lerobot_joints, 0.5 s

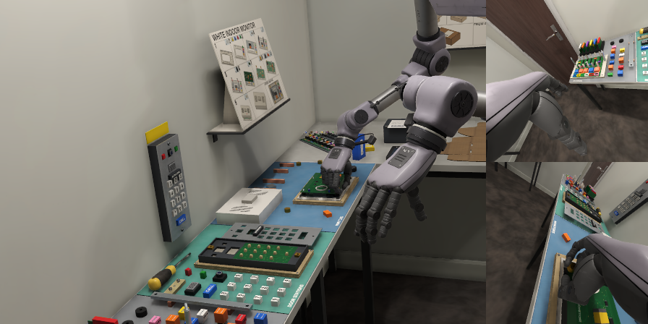R joints -27 18 96 42 -37 -41, 270 -320 29, -1 1 -100, 89 45 0, 8, tips 16 30 108, 22 62 109, 5 43 75, -11 40 66, -27 38 59. L joints 22 23 85 23 -71 -2, 591 425 282, 0 0 -100, -100 0 0, 96, tips 15 12 123, 26 -105 124, 5 -106 125, -16 -106 122, -40 -102 103. Torso joints 734. Base. Camera 1113 1197 706, -31 -90 -30, -93 36 -11
{"right_j1.pos": -27.3, "right_j2.pos": 17.7, "right_j3.pos": 96.2, "right_j4.pos": 42.5, "right_j5.pos": -37.2, "right_j6.pos": -40.9, "right_grip.pos": 8, "right_thumb_x.pos": 16.2, "right_thumb_y.pos": 30.1, "right_thumb_z.pos": 108.1, "right_index_x.pos": 22.3, "right_index_y.pos": 62.4, "right_index_z.pos": 109.4, "right_middle_x.pos": 5.0, "right_middle_y.pos": 43.5, "right_middle_z.pos": 74.5, "right_ring_x.pos": -11.3, "right_ring_y.pos": 40.5, "right_ring_z.pos": 66.0, "right_little_x.pos": -27.1, "right_little_y.pos": 38.0, "right_little_z.pos": 59.0, "left_j1.pos": 22.1, "left_j2.pos": 22.7, "left_j3.pos": 85.3, "left_j4.pos": 23.2, "left_j5.pos": -70.7, "left_j6.pos": -1.9, "left_grip.pos": 100, "left_thumb_x.pos": 15.0, "left_thumb_y.pos": 12.0, "left_thumb_z.pos": 123.1, "left_index_x.pos": 25.9, "left_index_y.pos": -105.4, "left_index_z.pos": 124.4, "left_middle_x.pos": 5.0, "left_middle_y.pos": -106.2, "left_middle_z.pos": 125.3, "left_ring_x.pos": -16.1, "left_ring_y.pos": -106.4, "left_ring_z.pos": 121.7, "left_little_x.pos": -39.7, "left_little_y.pos": -102.0, "left_little_z.pos": 103.2, "t1.pos": 734.2, "forward.pos": 0.0, "left.pos": 0.0, "turn_left.pos": 0.0}

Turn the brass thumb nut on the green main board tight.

{"right_j1.pos": -22.9, "right_j2.pos": 17.5, "right_j3.pos": 93.6, "right_j4.pos": 42.0, "right_j5.pos": -39.1, "right_j6.pos": -40.8, "right_grip.pos": 8, "right_thumb_x.pos": 15.7, "right_thumb_y.pos": 30.2, "right_thumb_z.pos": 108.1, "right_index_x.pos": 22.1, "right_index_y.pos": 63.2, "right_index_z.pos": 109.8, "right_middle_x.pos": 5.0, "right_middle_y.pos": 43.5, "right_middle_z.pos": 73.7, "right_ring_x.pos": -11.5, "right_ring_y.pos": 40.4, "right_ring_z.pos": 65.7, "right_little_x.pos": -27.5, "right_little_y.pos": 38.1, "right_little_z.pos": 58.5, "left_j1.pos": 22.1, "left_j2.pos": 22.6, "left_j3.pos": 85.3, "left_j4.pos": 23.2, "left_j5.pos": -70.7, "left_j6.pos": -1.9, "left_grip.pos": 100, "left_thumb_x.pos": 15.0, "left_thumb_y.pos": 11.9, "left_thumb_z.pos": 123.1, "left_index_x.pos": 25.9, "left_index_y.pos": -105.4, "left_index_z.pos": 124.4, "left_middle_x.pos": 5.0, "left_middle_y.pos": -106.2, "left_middle_z.pos": 125.3, "left_ring_x.pos": -16.1, "left_ring_y.pos": -106.4, "left_ring_z.pos": 121.7, "left_little_x.pos": -39.7, "left_little_y.pos": -102.0, "left_little_z.pos": 103.2, "t1.pos": 734.2, "forward.pos": 0.2, "left.pos": -0.2, "turn_left.pos": 0.0}
